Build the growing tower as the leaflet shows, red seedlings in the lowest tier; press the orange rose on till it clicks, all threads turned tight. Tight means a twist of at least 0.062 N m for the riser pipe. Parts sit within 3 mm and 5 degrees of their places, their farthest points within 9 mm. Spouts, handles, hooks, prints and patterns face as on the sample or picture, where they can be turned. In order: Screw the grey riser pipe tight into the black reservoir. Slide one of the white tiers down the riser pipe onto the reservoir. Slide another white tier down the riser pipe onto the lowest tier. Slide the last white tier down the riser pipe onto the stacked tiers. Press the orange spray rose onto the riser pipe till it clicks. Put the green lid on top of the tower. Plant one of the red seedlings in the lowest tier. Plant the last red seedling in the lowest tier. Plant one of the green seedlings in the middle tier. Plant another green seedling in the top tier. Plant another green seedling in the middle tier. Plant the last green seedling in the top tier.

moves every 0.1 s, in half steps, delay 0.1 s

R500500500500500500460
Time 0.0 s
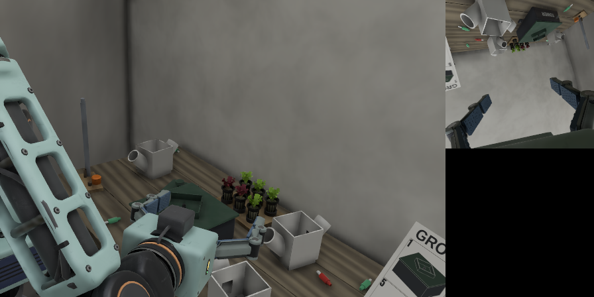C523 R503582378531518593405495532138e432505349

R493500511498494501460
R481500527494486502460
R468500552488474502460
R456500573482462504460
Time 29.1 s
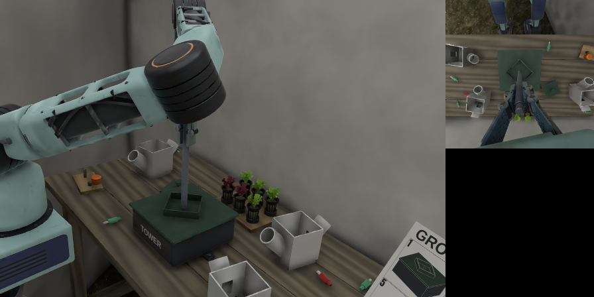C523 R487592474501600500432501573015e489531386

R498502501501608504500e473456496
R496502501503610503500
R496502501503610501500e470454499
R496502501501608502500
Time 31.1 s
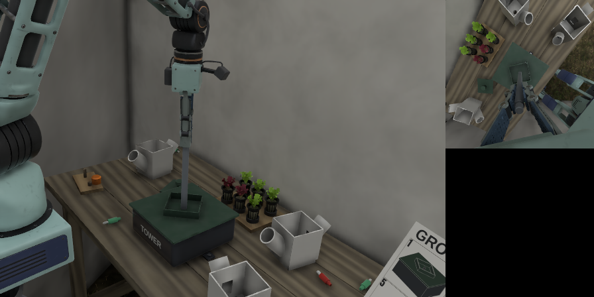C523 R487592474500600500476500403014e443487406

R498508501503610501500e476490522
R498508501500608500500e479494521
R500508500500610500500e483496518
R500508500501614502500e486498515
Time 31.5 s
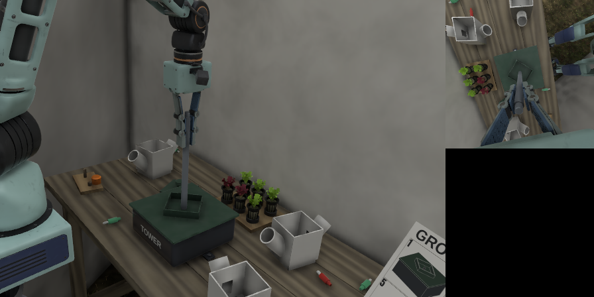C523 R487592474500600500413500451016e438485410

R498508501501612502500e489498512
R497508499501602502500e491498511
R497506499500564500500e495498506
R497506499500524500500
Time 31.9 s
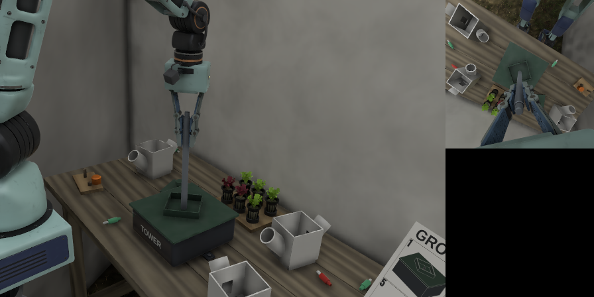C523 R487592474500600501403500525015e435485412

hold
hold
R497506499499500503535
hold
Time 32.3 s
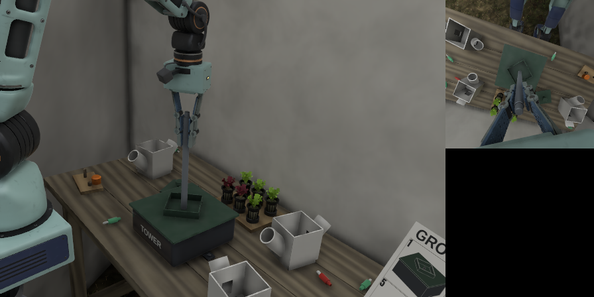C523 R487592474501600500405500530015e436485412

R498504501500500500500
hold
hold
hold
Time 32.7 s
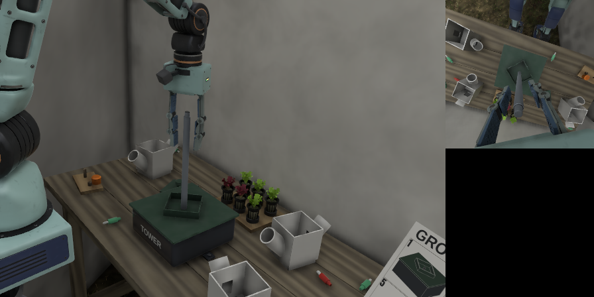C523 R487593474500600500405500530050e436485412

hold
hold
R500480500
R500458500
R499440498
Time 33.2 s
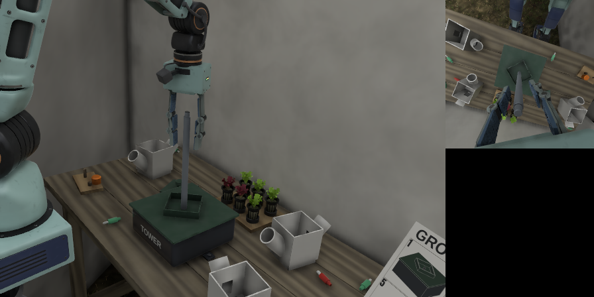C523 R487590474500600500405500530050e433484412

R500430500
R500426500
R501430497498498501500
R509436481496494501500
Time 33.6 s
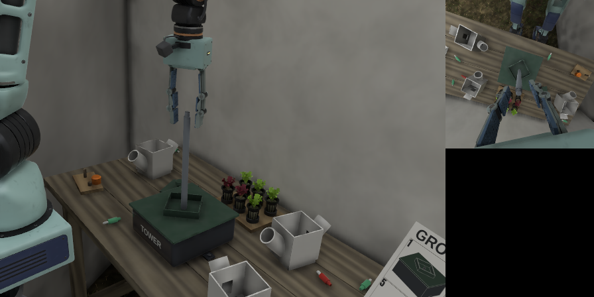C523 R487574474500600500405500530050e426482412

R518448459492490502500
R534476428489482504500
R544510406484474503500
R545538404482472504500
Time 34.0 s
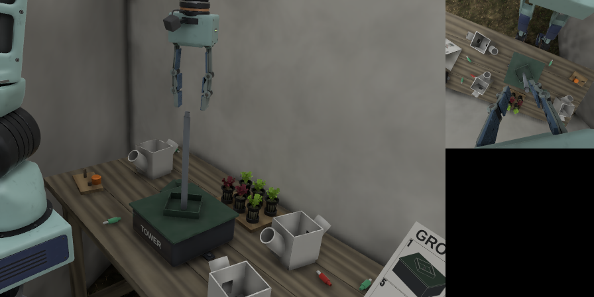C523 R492566462499600494402500519050e425482411

R541556410482472502540
R538570415482472502540
R535580420483472499540e537508484
R534586428482472497540
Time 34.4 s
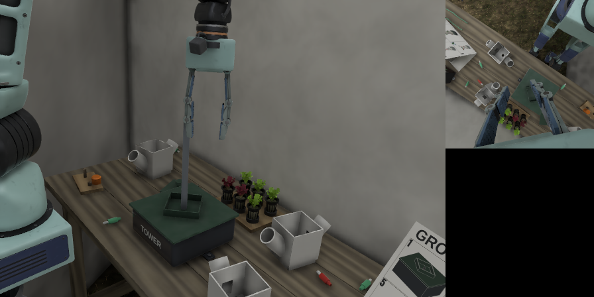C523 R501579442500598481400499498067e432483409

R529592434482472497540
R527596441484472495538
R527598445484472495500
R524598448484472495500
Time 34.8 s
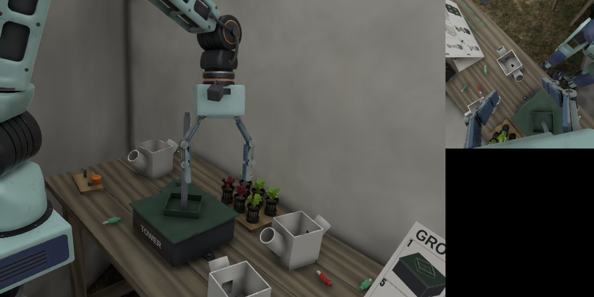C523 R508600428507595469403500476123e443487407

R523600453486472494500e559526494
R520594458487474492500e560528496
R518586463489476493500
R513566475492482494500
